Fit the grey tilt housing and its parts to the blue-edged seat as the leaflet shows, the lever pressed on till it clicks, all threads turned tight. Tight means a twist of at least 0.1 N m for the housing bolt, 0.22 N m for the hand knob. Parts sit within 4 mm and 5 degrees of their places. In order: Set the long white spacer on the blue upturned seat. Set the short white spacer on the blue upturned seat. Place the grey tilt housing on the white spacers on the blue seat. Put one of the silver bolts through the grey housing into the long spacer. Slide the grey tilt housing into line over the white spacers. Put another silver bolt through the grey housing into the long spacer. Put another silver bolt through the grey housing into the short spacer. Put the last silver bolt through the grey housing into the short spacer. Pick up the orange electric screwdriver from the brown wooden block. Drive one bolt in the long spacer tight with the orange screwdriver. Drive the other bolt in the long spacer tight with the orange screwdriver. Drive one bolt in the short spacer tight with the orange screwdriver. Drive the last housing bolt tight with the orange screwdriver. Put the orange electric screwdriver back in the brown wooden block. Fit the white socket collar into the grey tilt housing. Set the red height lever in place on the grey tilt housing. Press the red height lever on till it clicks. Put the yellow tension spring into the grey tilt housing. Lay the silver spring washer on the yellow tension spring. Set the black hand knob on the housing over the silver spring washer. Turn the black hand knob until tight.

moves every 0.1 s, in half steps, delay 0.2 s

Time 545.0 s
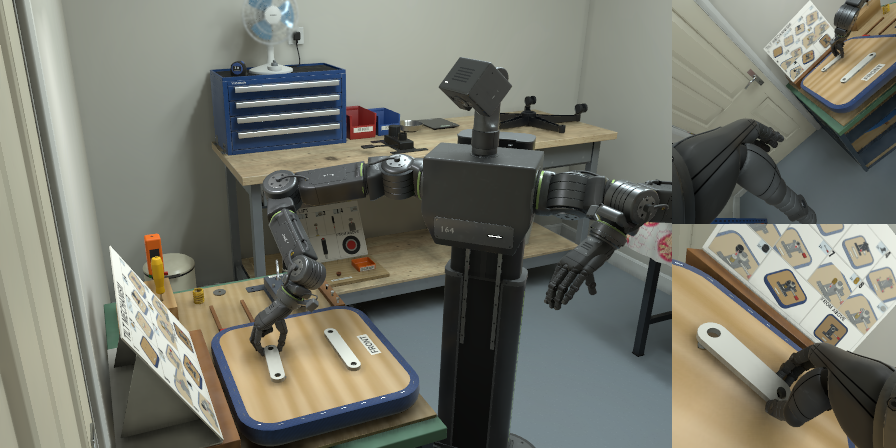C522 R455706568501600497404500473026t514520604i520559605m505558605r492536547l481536543e459635645 L604644512500600500593500536081t513510603i518411604m503410605r489410602l476412586e691614551

hold
R500504502
hold
hold
Rt502534485
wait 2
R500502502
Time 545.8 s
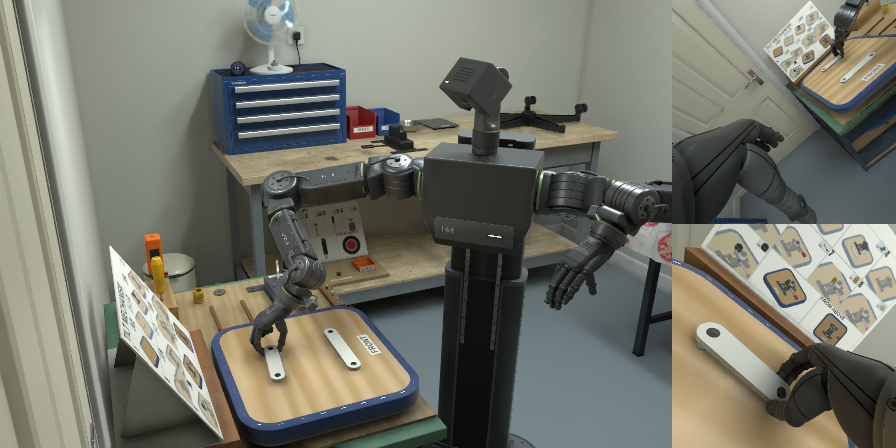C522 R455706568501600497404500473026t514520604i520559605m506558605r492536547l481536543e459636645 L604644512500600500593500536081t513510603i518411604m503410605r489410602l476412586e691614550

R500500502
R499496502
R499494502
R497494505498498500500
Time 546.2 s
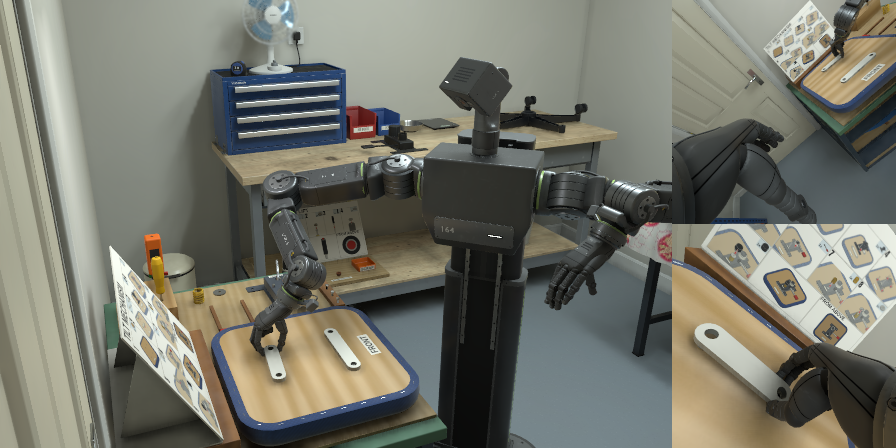C522 R455706568501600497404500473026t513520604i521559605m506558605r492536547l481536543e459636645 L604644512500600500593500536081t513510603i518411604m503410605r489410602l476412586e691614551

R496494507498496500500
R496496507500494500500
R496498507
R496500507500496500500
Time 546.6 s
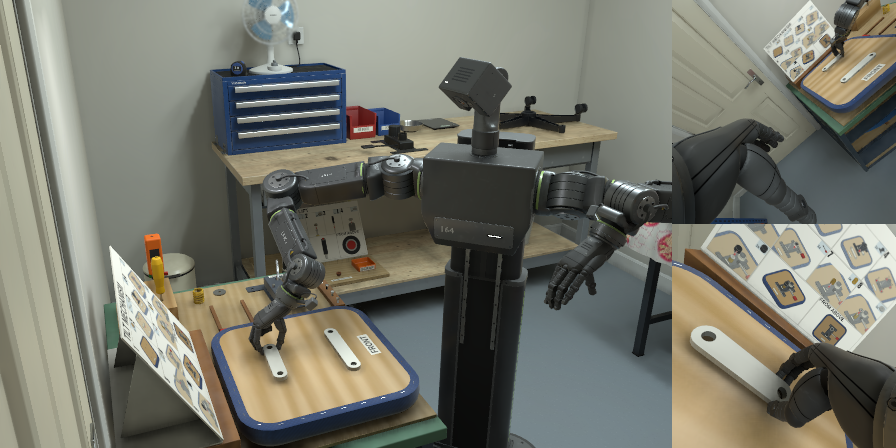C522 R454705568501600497404500472026t512521604i521559605m506558605r492536547l481536543e459635646 L604644512500600500593500536081t513510603i518411604m503410605r489410602l476412586e691614551

R495502505
R497504505
R499506504
R501506504
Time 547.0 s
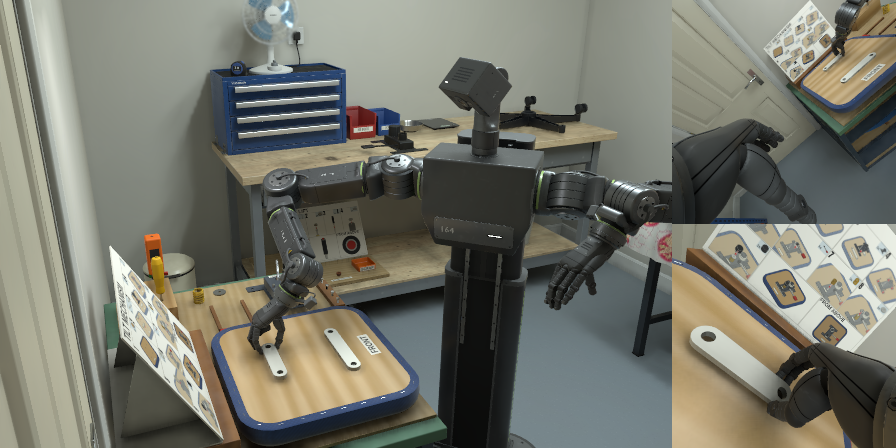C522 R453706569501600497405500470026t512521604i521559605m506558605r492536547l481536543e459635647 L604644512500600500593500536081t513510603i518411604m503410605r489410602l476412586e691614551

hold
hold
R500504502
hold
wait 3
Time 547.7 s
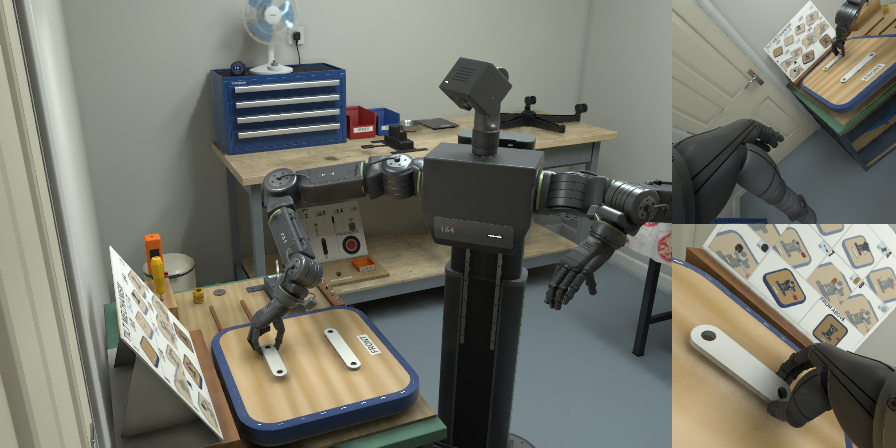C522 R453706569501600497405500470026t512521604i521559605m506558605r492536547l481536543e459635647 L604644512500600500593500536081t513510603i518411604m503410605r489410602l476412586e691614551

hold
R500502502
R500500502
R502496501t505533486
R502494501500498500500
R504494499 L500498502
R506494499
R507496496500498500500
R507498496
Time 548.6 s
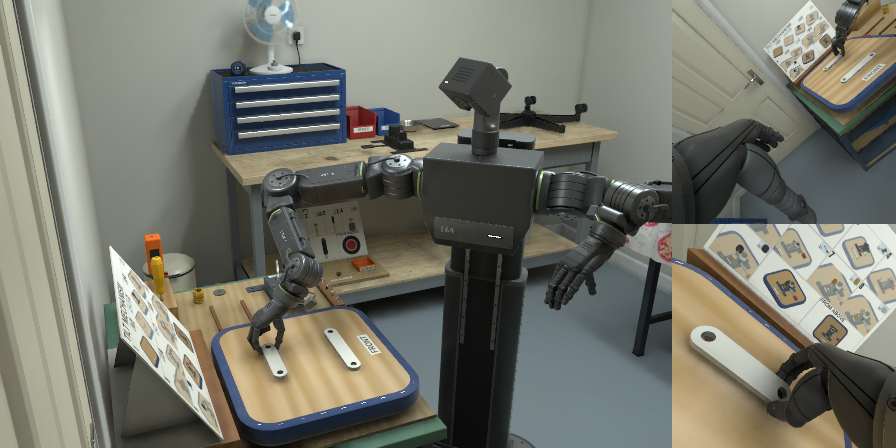C522 R453706569501600497405500469026t512520604i521559605m506558605r492536547l481536543e459635647 L604644512500600500593500536081t513510603i518411604m503410605r489410602l476412586e691614551

R505500497500496500500
R504502499
R504504501
R502506501
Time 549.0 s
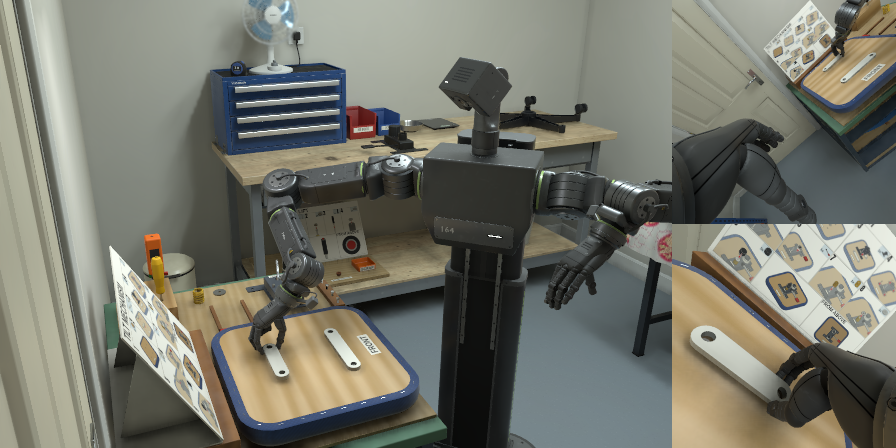C522 R454706568501600497405500468026t512520604i521559605m506558605r492536547l481536543e459635647 L604644512500600500593500536081t513510603i518411604m503410605r489410602l476412586e691614551

R502506501
hold
R500502502
hold
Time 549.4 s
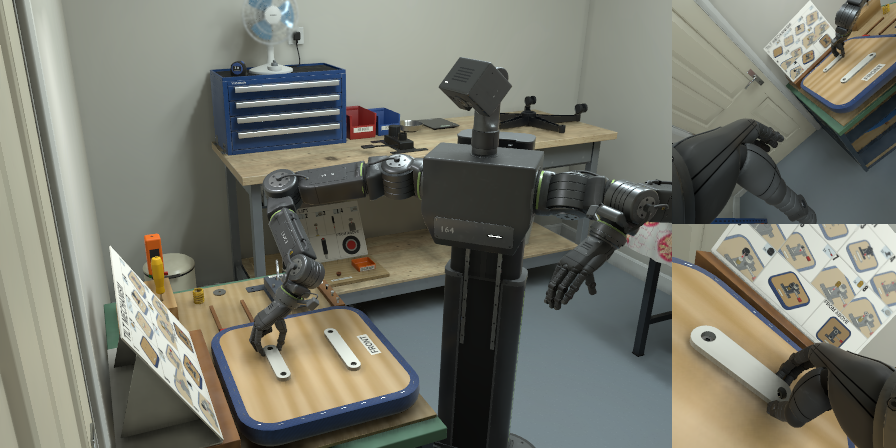C522 R454707568501600497405500467026t512520604i521559605m506558605r492536547l481536543e459635646 L604644512500600500593500536081t513510603i518411604m503410605r489410602l476412586e691614551

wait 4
Rt506533486
hold
hold
Rt502518495i498490497m499492497
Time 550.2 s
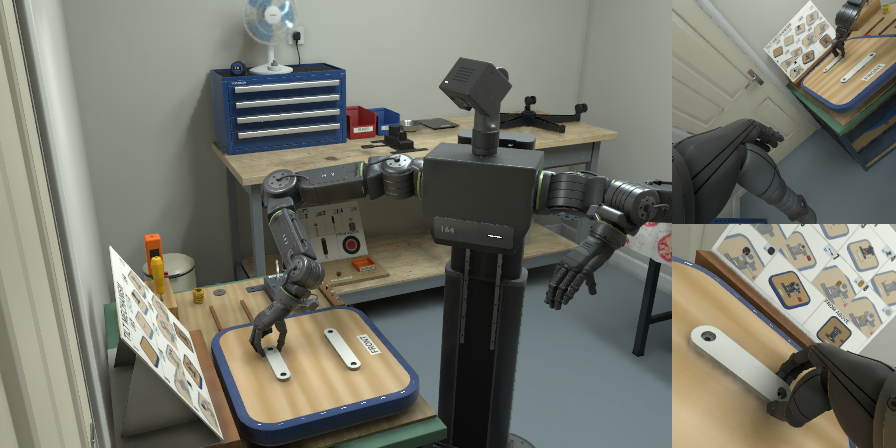C522 R454707568501600497405500467026t513520604i521559605m506558605r492536547l481536543e459635646 L604644512500600500593500536081t513510603i518411604m503410605r489410602l476412586e691614551

Rt499500500i499500500m500499500
R500498502t500499500i500501500m500501500
Rt500499500i500502500m500502500
Rt500499500i501502500m500503500
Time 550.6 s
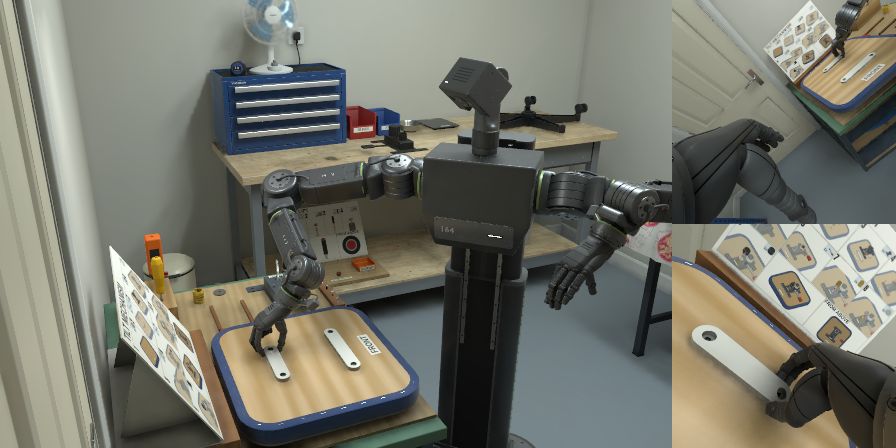C522 R454707568501600497406500467029t512518605i520560605m506559605r492536547l481536543e459635646 L604644512500600500593500536081t513510603i518411604m503410605r489410602l476412586e691614551

Rt500498500i500503500m500503500
Rt500492499i500507500m500508500r500499503l500499503
Rt500494500i499506500
Rt500496500i499503500r500498506l500499503
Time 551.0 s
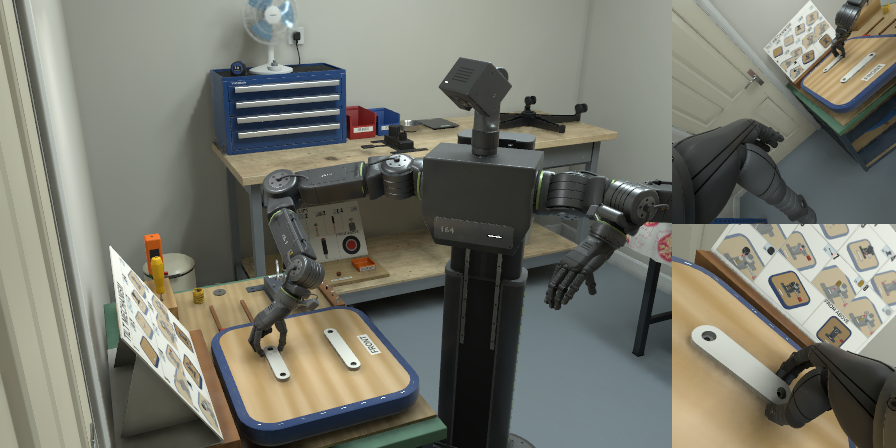C522 R454707568501600497405500467036t512515604i521563605m506563605r492536547l481535543e459635647 L604644512500600500593500536081t513510603i518411604m503410605r489410602l476412586e691614551

Rm499501500r500500503l501499504
Rm499499500r499500503
Rt500501500r500500502l500500502
Rm500499500l500500501
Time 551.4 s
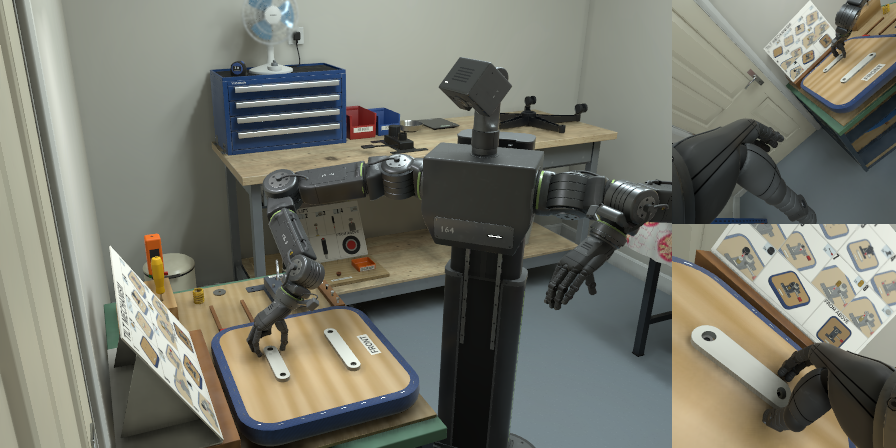C522 R454707568501600497405500467044t512511604i520567605m505568605r492535552l482534548e459635647 L604644512500600500593500536081t513510603i518411604m503410605r489410602l476412586e691614551

Rl500500501
R500494502r500500501
R500484502
R502470501500498500500
R506456501500492500500r500499501l500499501
R514452499500480500500
